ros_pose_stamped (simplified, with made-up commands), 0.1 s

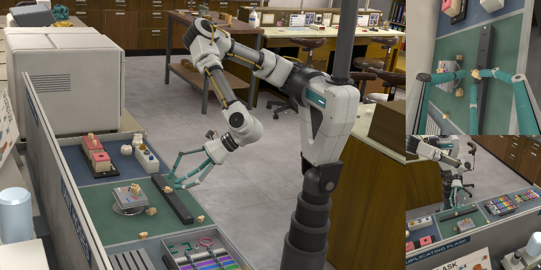R 522 -36 61, 70 -22 -68, -61 30 -73, 27, tips 0 -20 199, 17 10 200, -17 10 199. Base. Camera 925 1221 784, -33 -86 -39, -94 33 8
pose: {position: {x: 0.5216, y: -0.0364, z: 0.0615}, orientation: {x: -0.503, y: 0.765, z: -0.312, w: 0.252}}
gripper: {position: 0.0272}
thumb: {thumb_x: 0.0000, thumb_y: -0.0200, thumb_z: 0.1991}
index: {index_x: 0.0172, index_y: 0.0096, index_z: 0.1998}
middle: {middle_x: -0.0175, middle_y: 0.0102, middle_z: 0.1991}
base: {forward: 0.0000, left: 0.0000, turn_left: 0.000}

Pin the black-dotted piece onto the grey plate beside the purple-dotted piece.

pose: {position: {x: 0.5201, y: -0.0364, z: 0.0618}, orientation: {x: -0.533, y: 0.722, z: -0.353, w: 0.265}}
gripper: {position: 0.0270}
index: {index_x: 0.0171, index_y: 0.0095, index_z: 0.1998}
middle: {middle_x: -0.0170, middle_y: 0.0099, middle_z: 0.1991}
base: {forward: 0.0002, left: -0.0002, turn_left: 0.000}
